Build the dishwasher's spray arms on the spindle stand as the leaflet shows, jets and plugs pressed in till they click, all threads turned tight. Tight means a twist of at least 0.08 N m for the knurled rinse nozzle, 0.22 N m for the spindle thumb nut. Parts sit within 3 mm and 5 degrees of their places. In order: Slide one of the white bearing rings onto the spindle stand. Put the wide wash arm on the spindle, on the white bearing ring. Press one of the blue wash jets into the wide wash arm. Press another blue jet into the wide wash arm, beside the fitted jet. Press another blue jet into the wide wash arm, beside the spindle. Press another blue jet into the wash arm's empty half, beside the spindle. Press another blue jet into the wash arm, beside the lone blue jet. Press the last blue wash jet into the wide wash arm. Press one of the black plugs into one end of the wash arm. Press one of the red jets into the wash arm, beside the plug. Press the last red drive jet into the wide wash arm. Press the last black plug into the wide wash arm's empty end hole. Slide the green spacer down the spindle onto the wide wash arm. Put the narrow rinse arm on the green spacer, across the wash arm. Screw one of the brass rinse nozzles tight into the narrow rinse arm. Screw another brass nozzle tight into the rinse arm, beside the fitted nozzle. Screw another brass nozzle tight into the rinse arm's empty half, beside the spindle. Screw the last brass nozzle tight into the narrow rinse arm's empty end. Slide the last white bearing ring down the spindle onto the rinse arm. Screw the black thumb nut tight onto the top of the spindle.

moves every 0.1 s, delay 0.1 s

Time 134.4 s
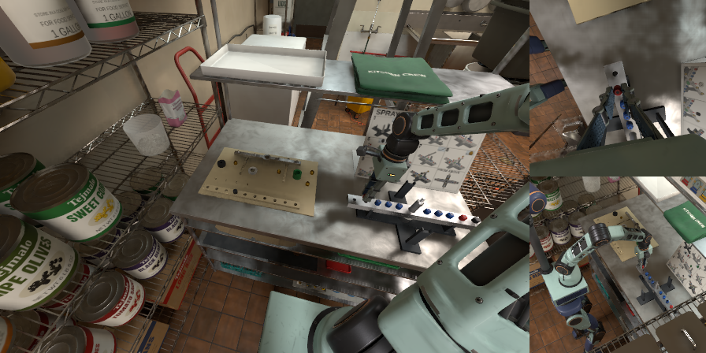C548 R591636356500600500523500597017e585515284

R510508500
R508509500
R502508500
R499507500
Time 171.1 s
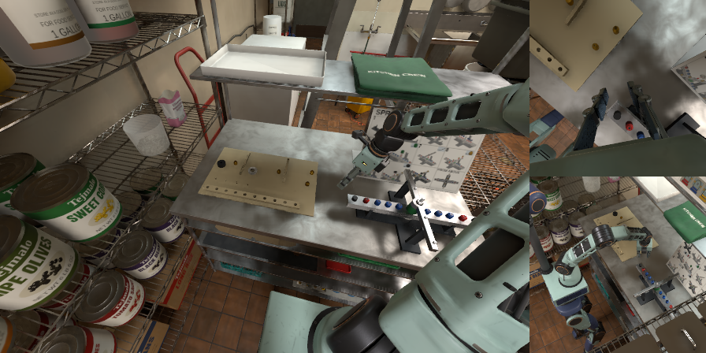C548 R575638373484598515569500573045e586519291

R458515523496477492500
R458514522497478492500
R462513520497480492500e478519534
R471510516498484494500
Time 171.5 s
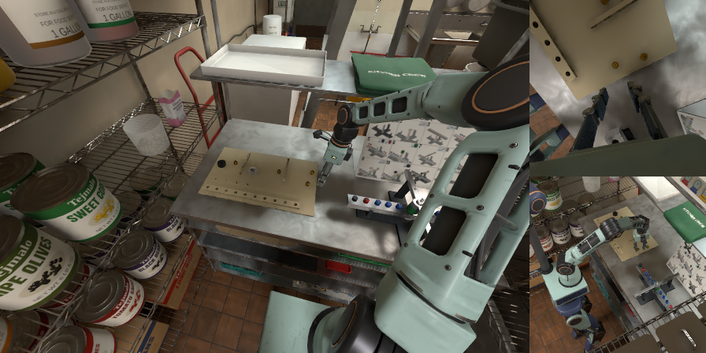C548 R556644383493600503539500592045e577527309

R481506510499490496500
R492502504500495498500
R498500501
hold
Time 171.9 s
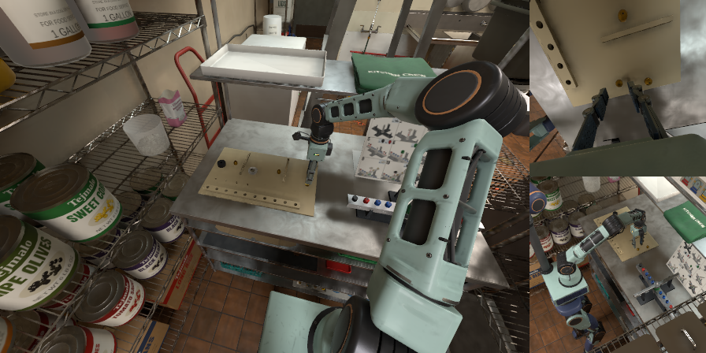C548 R547647388500600499523501597045e571532317

hold
hold
R500509501501501500485
R501517502
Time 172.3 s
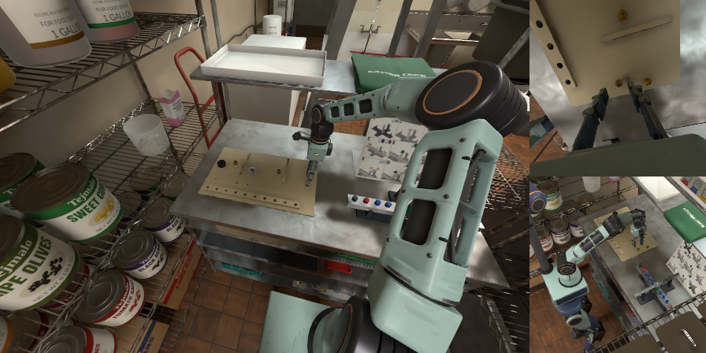C548 R547647388500600499523501597045e571532317

R500522502500500500500
R500522502
R500518501
R501512500
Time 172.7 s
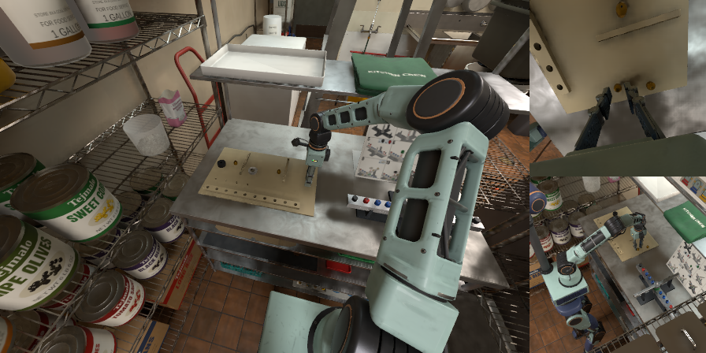C548 R547656389500600500524500597030e571537320

R500505500
hold
hold
hold
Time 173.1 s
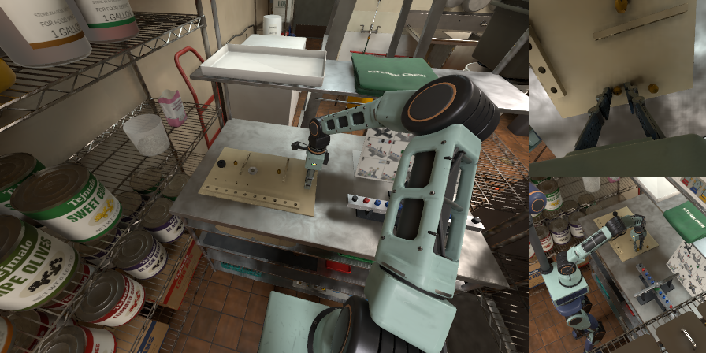C548 R547659389500600500524500597030e571538321

R500500500500500500470
hold
hold
hold
hold
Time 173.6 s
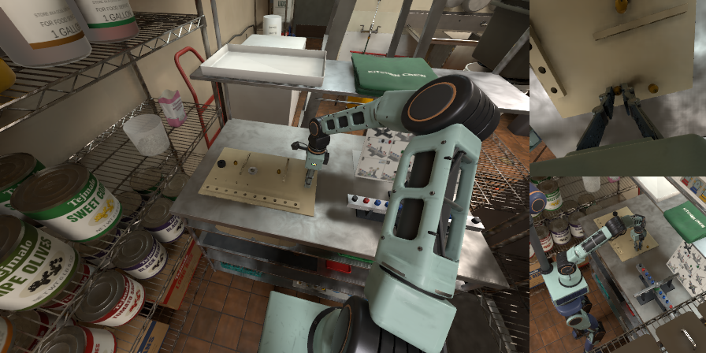C548 R547659389500600500524500597017e571538321

hold
hold
hold
R505488496
R512476491
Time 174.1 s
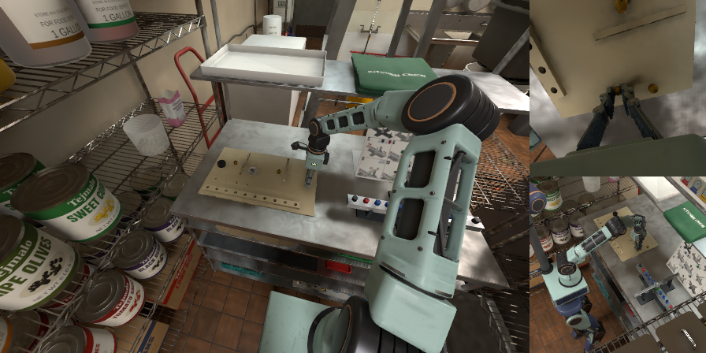C548 R547659389500600500524500597016e571538321

R524471483
R534474476
R539477473
R540479472
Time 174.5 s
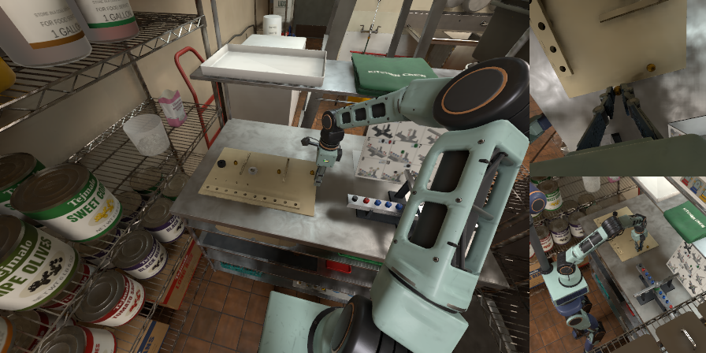C548 R557648382500600501524499597016e576529311

R540480472e517484468
R541481471
R541484471
R541486470
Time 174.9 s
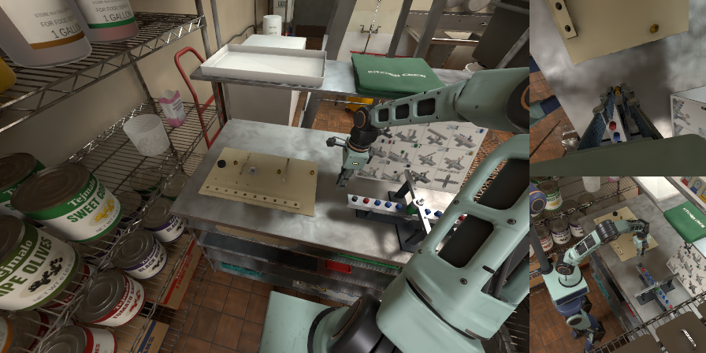C548 R575639369500600501524499597016e582520296

R543488470
R543490470
R543491470
R543491469
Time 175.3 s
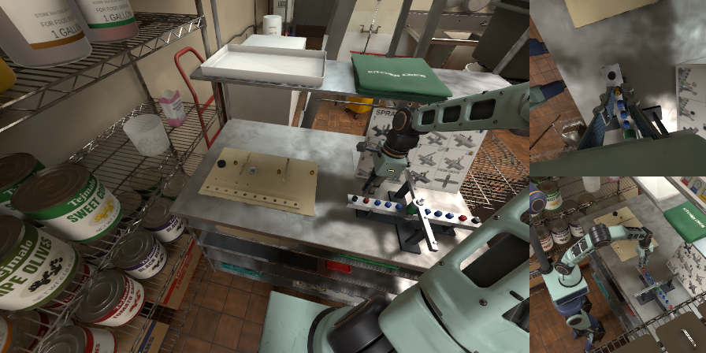C548 R593633356500600501523499597016e586515283

R543491469
R543491470
R542491472e508500478
R539492473e508501480
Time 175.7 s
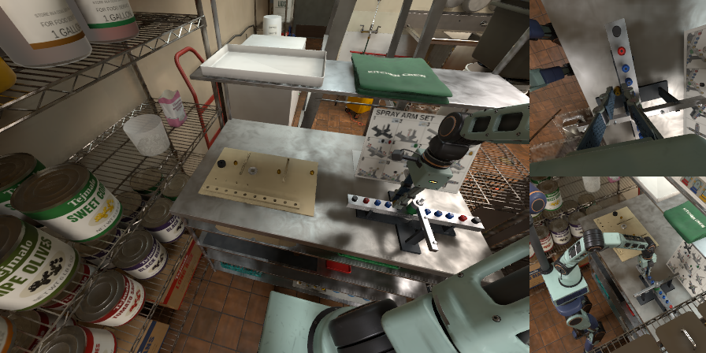C548 R612630343499600501524500597016e589513271

R529494479e505501486
R518496487
R509499494
hold
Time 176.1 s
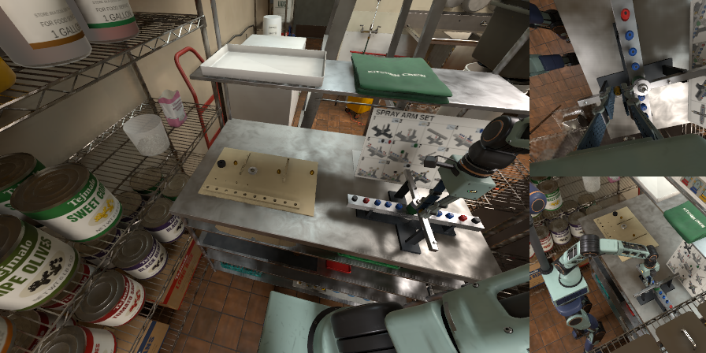C548 R625627333499600500524500597016e591514264

R500500500
hold
hold
hold
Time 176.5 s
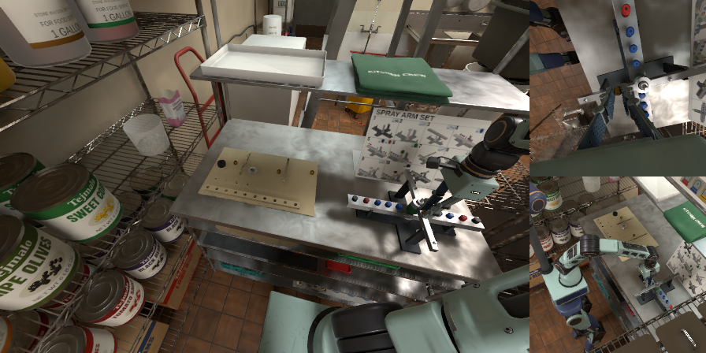C548 R626627333500600500524500597016e591514264

hold
R505501498
R510503496
R509506497
R503508499
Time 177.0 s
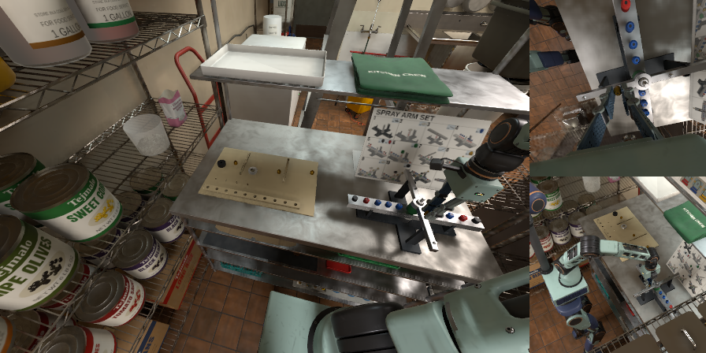C548 R629627332500600500524500597016e592514264

R500507500500500499500
R500505500
R500503500
hold
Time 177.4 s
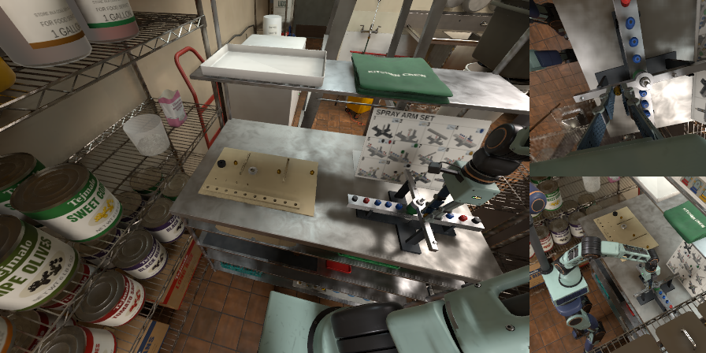C548 R629630332500600500524500597016e594515265

hold
R500501500
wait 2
R500502500500523500500
R500502500500546500500
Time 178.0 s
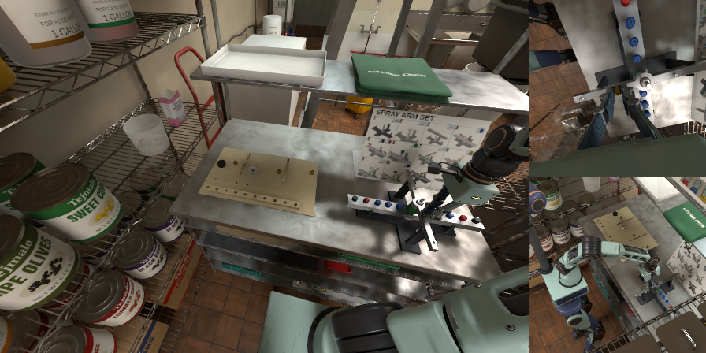C548 R629630332500600500528500596016e594515265

R499501500500555500500
R500501500500556501500
R500501500500555501500e491497510
R500501500500555500500
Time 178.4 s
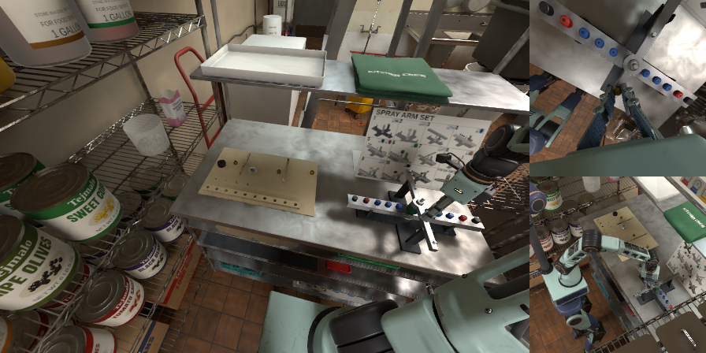C548 R629630332500600500589500545016e589513270

R499501500500555500500
R499501500500555500500
R500501500500555500500
R500501500500555501500
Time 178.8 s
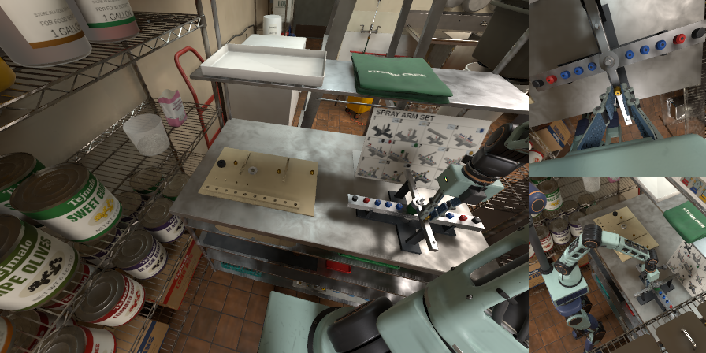C548 R629630332500600500593500464016e584511274

R500501500500555501500e494499509
R500501501500555500500
R500501501500554500500
R500501501500554500500
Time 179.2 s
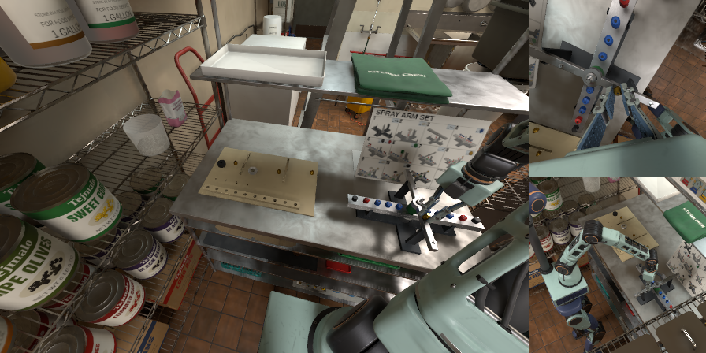C548 R629631332500600500536500407016e580510279

R500501501500555500500
R500501501500555500500
R500501501500555500500e494500507
R500501501500555500500
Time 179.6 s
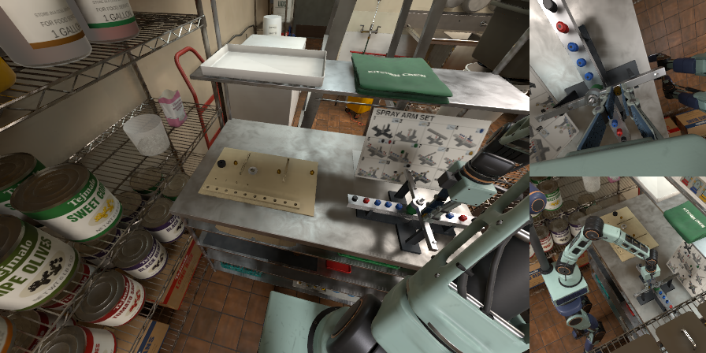C548 R629631332500600500455500411016e576510283

R501501500501554500500
R501501500500555500500
R501501500500555500500
R501501500500551500500
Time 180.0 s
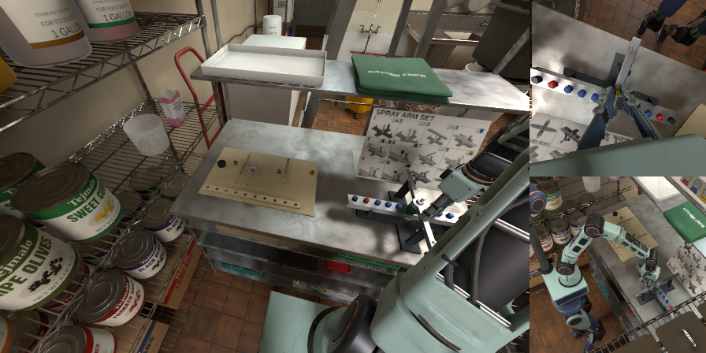C548 R629631332500600500404500474016e573510287

R500501500500531500500
R500501500500511500500
hold
hold
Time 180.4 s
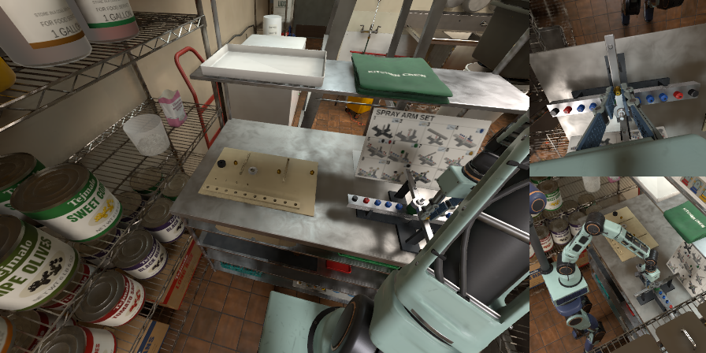C548 R629631332500600500401500512016e571510289

R500501500500499500510
R500501500500500500509
R500500500500500500500
hold
R500500500500496500500
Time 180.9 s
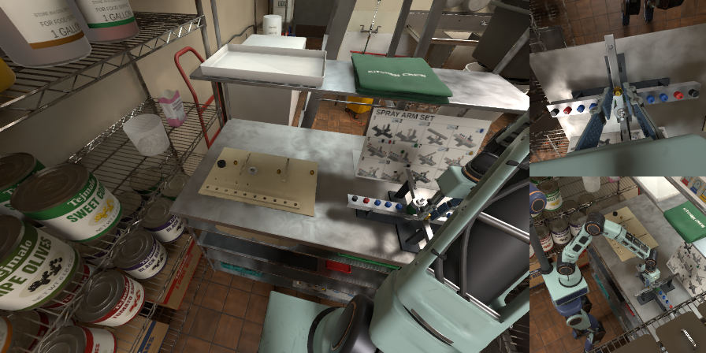C548 R629631332500600500401500512025e570510289

R500500501500477500500
R500500501500458500500
R501500500500449499500
R500500499500447499500e510499488
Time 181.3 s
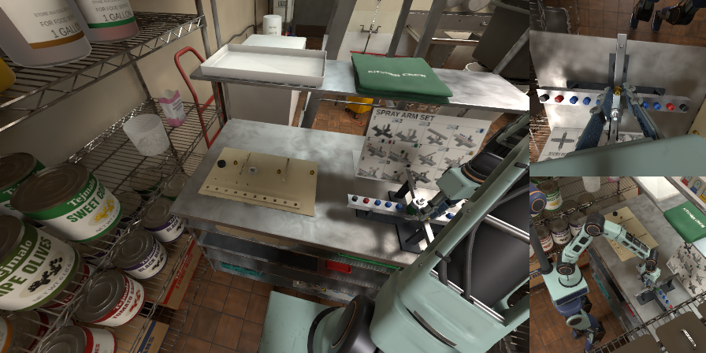C548 R629631332500600500402500479025e572510288

R500499500500447500500
R501499500500447500500
R500500500500447500500
R499500500500447500500
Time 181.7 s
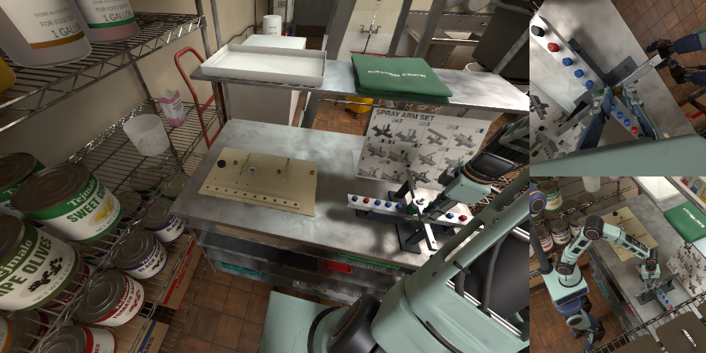C548 R629631332500600500448500415025e576510283

R500500500500447500500
R500500500500447500500
R500500500500448500500
R500500500500448500500e511502489
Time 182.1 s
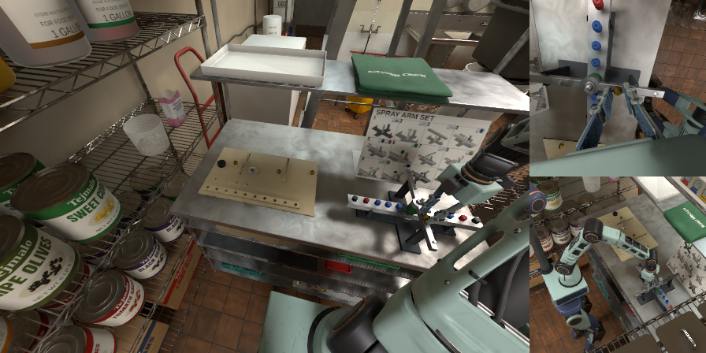C548 R629631332500600500526500403025e579510280

R500500500499447500500
R500500500499447500500
R499500500500448500500
R500500499500448500500
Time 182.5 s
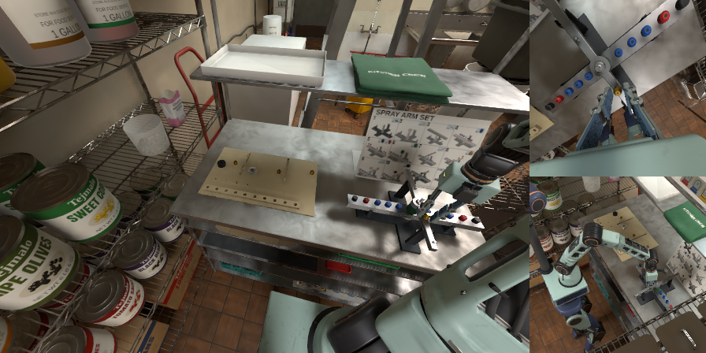C548 R629631332500600499588500452025e583511276

R500500499500447500500
R500500501500447500500e512505488
R500500501500447500500
R501500500500448500500
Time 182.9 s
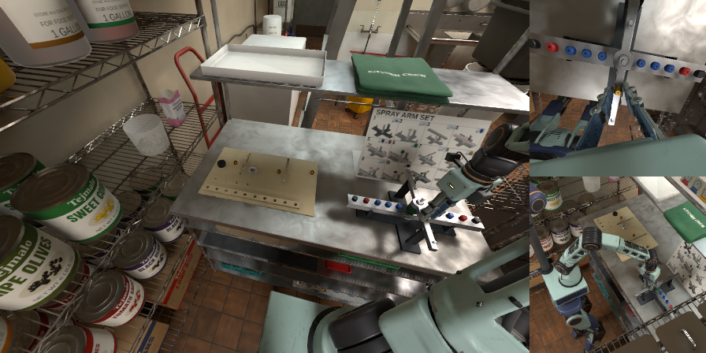C548 R629630332500600500595500530025e587512271

R500500500500447500500
R499500500500447500500
R500500500500447500500
R500500499500447500500e515509487
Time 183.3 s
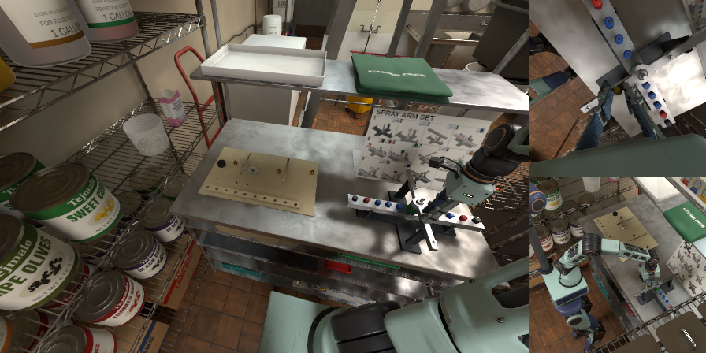C548 R629630332500600500544500590025e592514266

R500500500500447500500
R500500500500447500500
R500500500500448500500
R500501500500451500500
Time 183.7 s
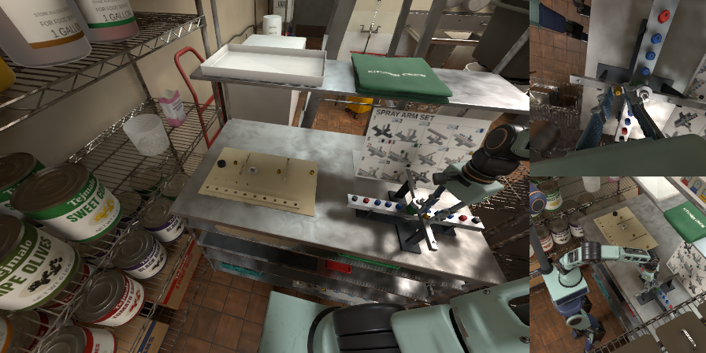C548 R629630332500600500465500594025e598518261

R500501500500470500500
R500500500500490500500
hold
hold
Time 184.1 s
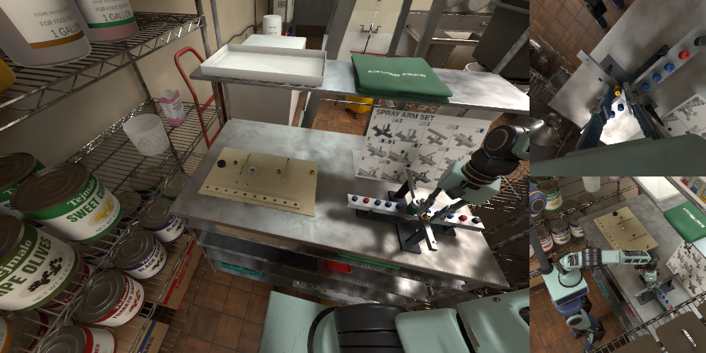C548 R629630332500600500427500568025e601521258

R500500500500500500475
R500500500
hold
hold
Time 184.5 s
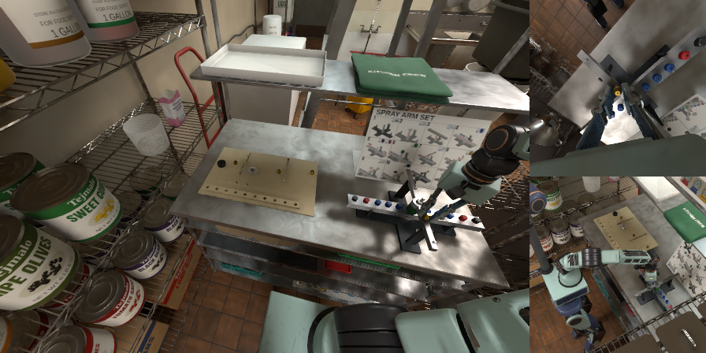C548 R629630332500600500426500568017e601521258

hold
hold
R500500500500504500500
R500500500500522500500
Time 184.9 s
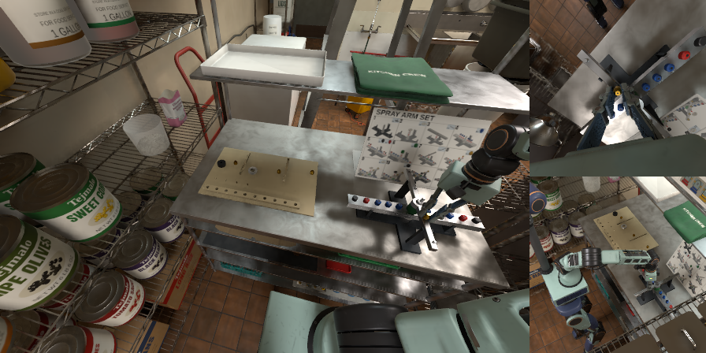C548 R629630332500600500427500568016e601521258

R500500500500541500500e491492509
R500500500500550500500
R500500500500552500500
R500500500499552500500
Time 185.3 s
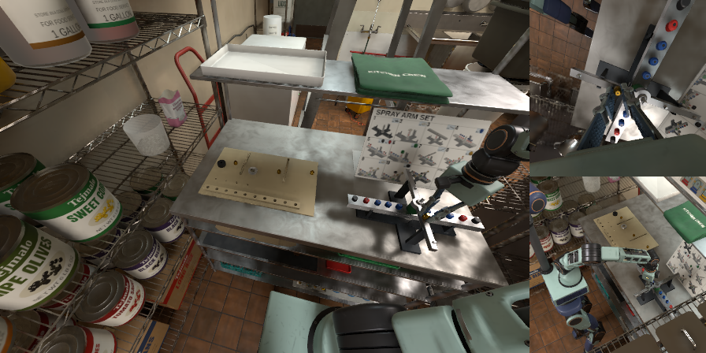C548 R629631332500600500470500595016e598518261

R500500500500551500500
R500500500500551500500
R500500500500551500500e490495510
R500500500500551500500
